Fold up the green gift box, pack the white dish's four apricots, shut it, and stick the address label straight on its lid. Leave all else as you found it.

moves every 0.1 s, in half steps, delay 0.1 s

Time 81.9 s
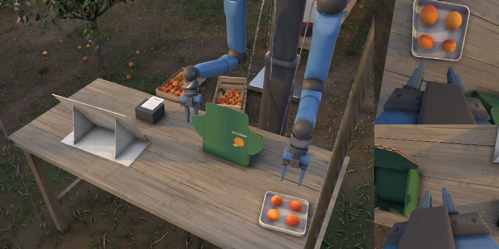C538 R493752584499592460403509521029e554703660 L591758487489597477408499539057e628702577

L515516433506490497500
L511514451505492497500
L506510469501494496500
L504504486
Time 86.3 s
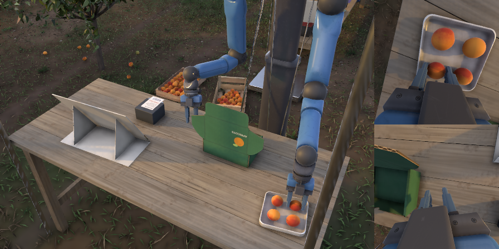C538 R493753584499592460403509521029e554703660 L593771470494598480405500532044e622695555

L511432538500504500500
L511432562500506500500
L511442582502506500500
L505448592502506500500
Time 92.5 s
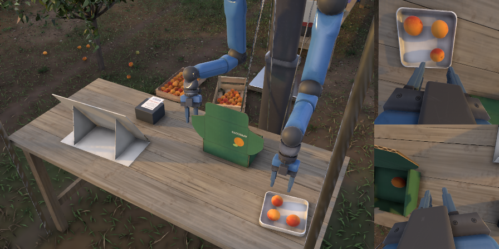C538 R493753584499592460403509521029e554703660 L579761482491598482411500545056e619698563

L497502495
hold
hold
L499512494
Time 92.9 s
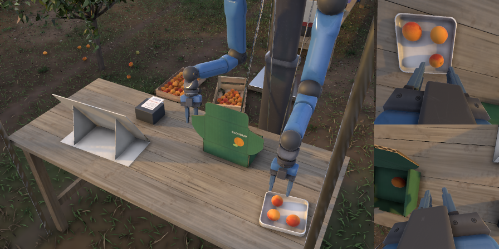C538 R493753584499592460403509521029e554703660 L578761480491598481411500545056e619697563

L498524488
L496534485
L496540487
L497538492
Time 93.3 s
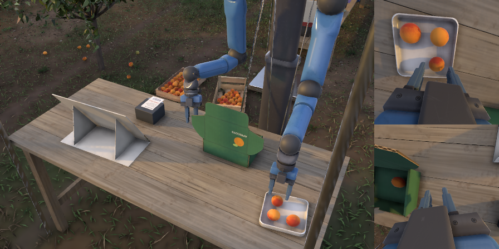C538 R493753584499592460403509521029e554703660 L578766478491598481411500545056e618696560

L497528494
L498514498
hold
L500500500
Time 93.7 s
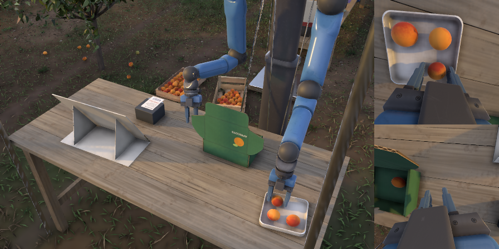C538 R493753584499592460403509521029e554703660 L577773477491598481411500545056e616695557

L500500500500500500497
hold
hold
hold
L502500500500500500497
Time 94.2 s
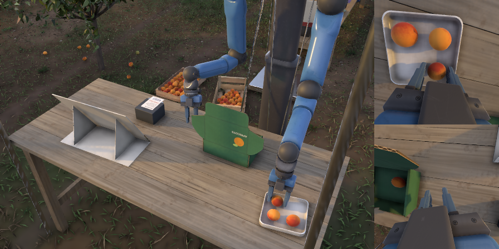C538 R493753584499592460403509521029e554703660 L577773476491598481411500545053e616694557

hold
L500500500500500500497
hold
L500498500500500500497
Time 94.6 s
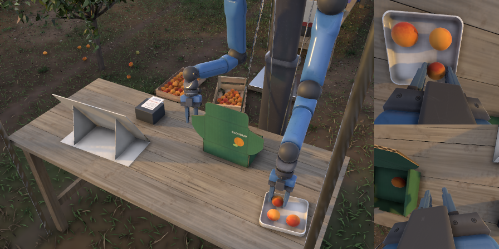C538 R493753584499592460403509521029e554703660 L577773476491598481411500545047e617694557

hold
L500500502500500500497
hold
L500498500
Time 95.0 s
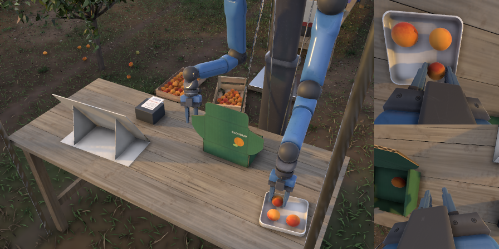C538 R493753584499592460403509521029e554703660 L577773477491598481411500545044e617695557

L500498500500500500497
hold
hold
L500482500
L503462505
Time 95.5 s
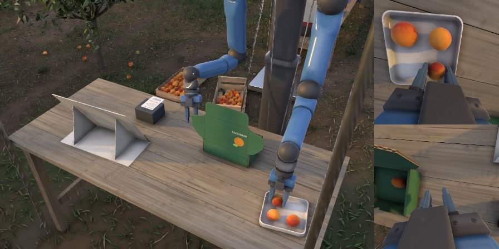C538 R493753584499592460403509521029e554703660 L577773477491598481411500545043e616695557

L511444522
L522434543502502500500
L529436565502504500500
L533446583504506501500
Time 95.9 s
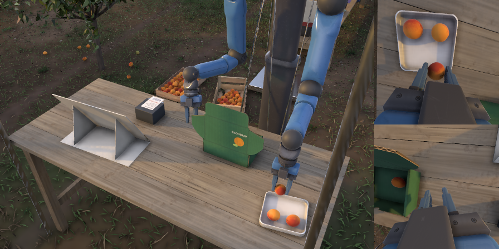C538 R493753584500592460403509521029e554703660 L580760483491598482411500546043e620698564

L527450595504506501500
L519450598502506500500
L507452598500506500500
L496456600500506500500
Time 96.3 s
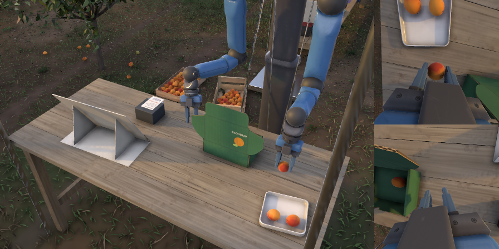C538 R493753584500592460403509521029e554703660 L585748504489598483413499550043e628703581

L484462601500504500500
L472466599500504500500
L458474599
L448484596500502500500
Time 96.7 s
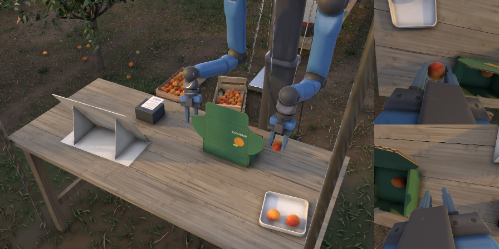C538 R493753584499592460403509521029e554703660 L581740526489598483415499552043e635704594

L441496593
L435504588502502498500
L430514583
L424524578504500499500
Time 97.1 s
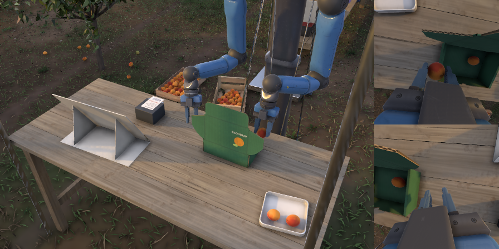C538 R493752584499592460403509521029e554703660 L566740547490598483415500553043e638704596

L423534574505500497500
L422540570505500497500
L422548566506500499500
L423556560508500499500
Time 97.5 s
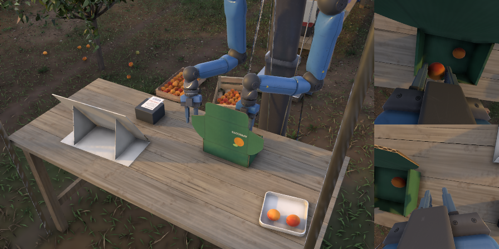C538 R493753584499592460403509521029e554703660 L551747561492599485415501553043e632704593

L428564555508500497500
L437570546506500497500
L462574529504500499500
L484572512
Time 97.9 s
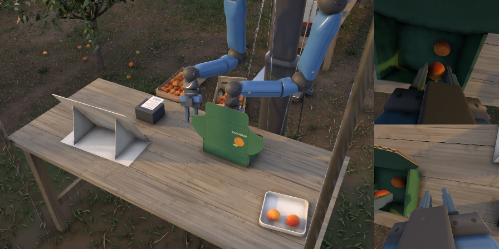C538 R493753584499592460403509521029e554703660 L536764572495599490415501553043e618703591

L497556504
L502540500502500502513
L500520500
L500506500500500500500
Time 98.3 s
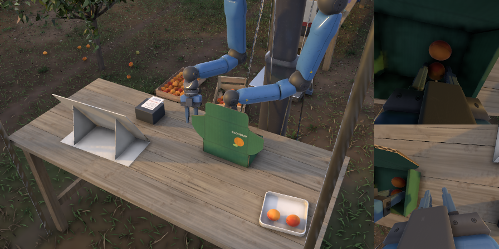C538 R493752584499592460403509521029e554703660 L536773572494599491415500552043e617702591

hold
hold
hold
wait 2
L500482500
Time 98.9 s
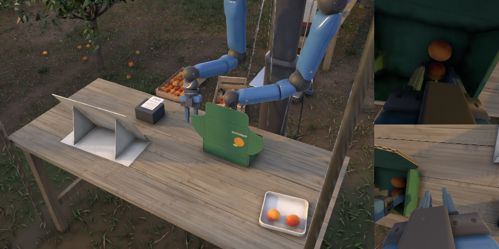C538 R493753584500592460403509521029e554703660 L536773572495599491415500552056e617702591

L500462498
L505440493
L517428482498498500500
L538434459496498501500
